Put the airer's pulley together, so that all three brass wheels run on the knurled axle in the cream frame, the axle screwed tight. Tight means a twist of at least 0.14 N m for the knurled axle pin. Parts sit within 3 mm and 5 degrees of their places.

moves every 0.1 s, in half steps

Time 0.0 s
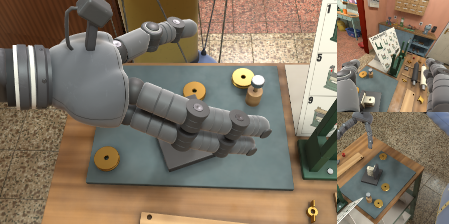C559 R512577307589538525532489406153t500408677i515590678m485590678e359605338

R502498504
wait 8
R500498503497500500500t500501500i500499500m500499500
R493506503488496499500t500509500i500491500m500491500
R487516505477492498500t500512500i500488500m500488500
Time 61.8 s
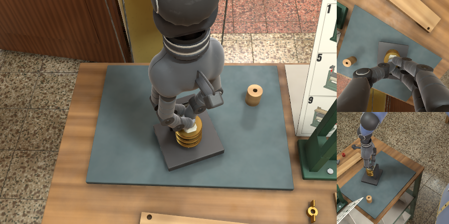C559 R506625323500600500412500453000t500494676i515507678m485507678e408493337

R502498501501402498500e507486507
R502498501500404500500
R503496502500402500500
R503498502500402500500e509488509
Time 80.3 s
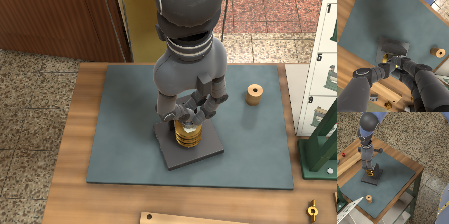C559 R507627323501600500592500540000t500496674i515505677m485506677e403509328

R499514502502530501500
hold
hold
R499498502t500505498i500496498m500496499
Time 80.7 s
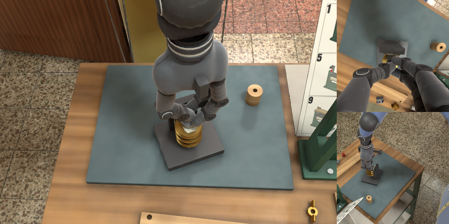C559 R507627323501600500594499535000t500496674i515506677m485506677e403510328

R496484502t500496500i500503500m500503500
R494480501500504500500t500486502i500512501m500512501
R493482503500506500500t500483502i500514501m500515501
R498494503t500485501i500513501m500513501
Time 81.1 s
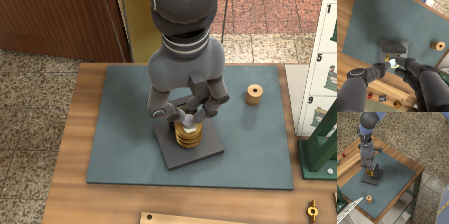C559 R506624323501600500595499532014t500481676i515517678m485518678e401509329

R500504503t500492500
R502514501
R500518503
R500520503
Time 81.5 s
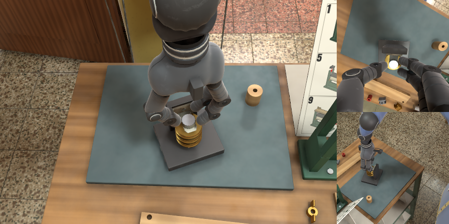C559 R506627323500600501595500532024t500476676i515522678m485522678e402510328

R500520503
R502512504
hold
hold
hold
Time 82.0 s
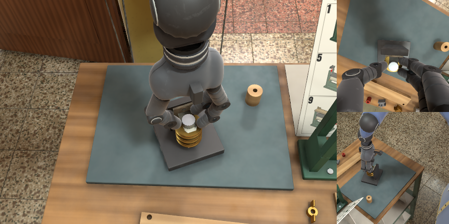C559 R506630323500600500595500532024t500476676i515522678m485523678e402512327

Rt500504500i500495500m500495500
hold
Rt500504500i500495500
Rt500499500i500495500m500499500
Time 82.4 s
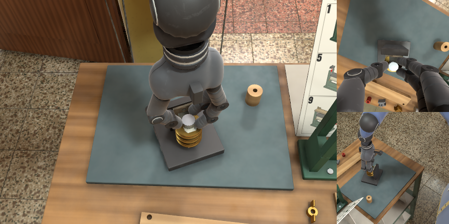C559 R506630323500600500595500532018t500478677i515517678m485519678e402512327

Ri500495500
Ri500494500
Rt500505499i500497499m500496499
Rt500513496i500492496m500491497
Rt500517494i500490495m500488496
Rt500515494i500489495
Rt500516493i500487494m500488495
Rt500518492i500485493m500486494
Rt500520492i500483493m500485494
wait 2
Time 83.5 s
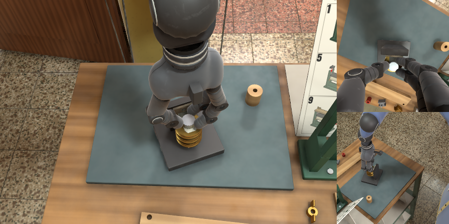C559 R506630323501600501595499532014t500480676i515516678m485518678e402512327

R502496501499514502500e502498501
R502496501499528502500
R502496504499532502500t500517493i500485494m500486495
R502496504499532502500t500518492i500485493
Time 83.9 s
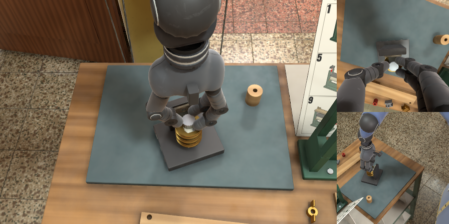C559 R506630323500600500599500516014t500480676i515515678m485518678e402512327

R500496503499532502500t500519491i500485493m500484494
R500496503498532499500e494502501
R500498503500528500500t500519492m500483493e498492503
R502498501500522500500e504488505
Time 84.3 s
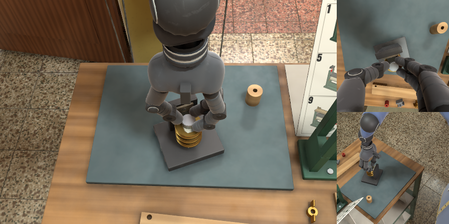C559 R506630323500600500600500495013t500481676i515514678m485520678e402512327

R502498501499514502500
hold
hold
R502496501t500514494i500490496m500487495
R502494501t500505499i500497499m500495499
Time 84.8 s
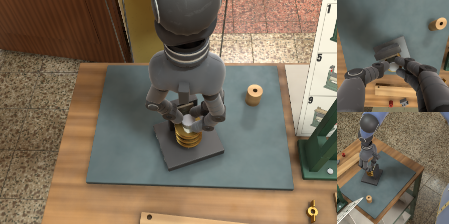C559 R506630323500600500599500489013t500481676i515513677m485519678e403510328

R502494501t500499500i500501500m500501500
R502490501t500498500i500502500m500502500
R502474501t500497499i500503499m500503499
R499454504t500496500i500504500m500504500
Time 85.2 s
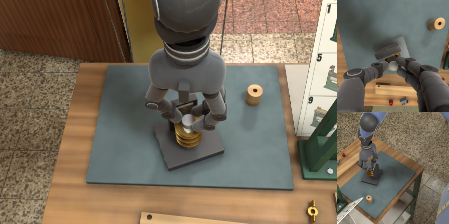C559 R506627323500600500599500489018t500479676i515516678m485521678e403509328

R496430517493500495500t500488500i500515500m500511500e469466530
R488412531484500491500t500480500i500523500m500519500e449456544
R475410553470500486500t500485500i500519500m500515500e426458555
R467418567464500482500e414464562
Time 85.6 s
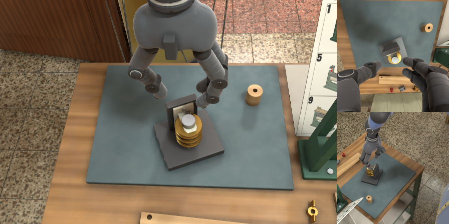C559 R503611329506599488599493489054t500461676i515536678m485537678e393500337

R469432564470500484500t500497501m500503500e425470557
R478446551478500489500i500502500e448474546
R487460535489500495500m500501500e469470544
R494472523e476464544
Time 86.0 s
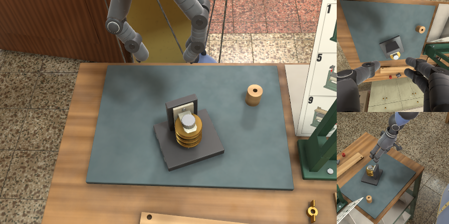C559 R498599339515594470598481491060t500458677i515540678m485540678e382492349

R496484512e485476528
hold
hold
R502498501
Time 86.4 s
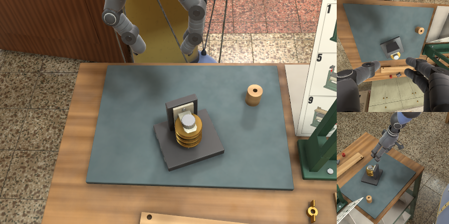C559 R497597340515594471598482491060t500458677i515540678m485540678e381488352

hold
R502496504
hold
hold
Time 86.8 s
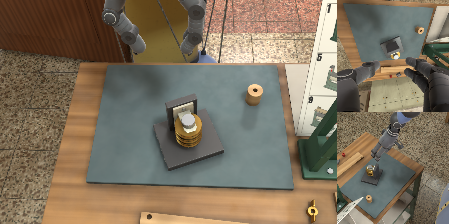C559 R497597340515595471598482491060t500458677i515540678m485540678e381488353

hold
hold
hold
hold
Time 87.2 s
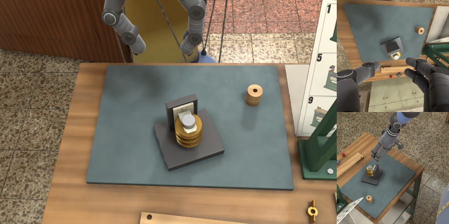C559 R497597340515595471598482491060t500458677i515540678m485540678e381488352

hold
hold
hold
hold
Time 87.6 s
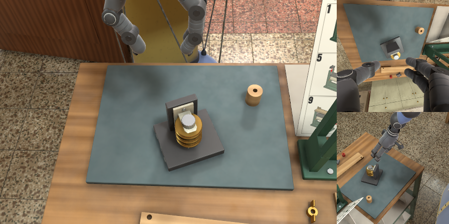C559 R497597340515595471598482491060t500458677i515540678m485540678e381488352

done
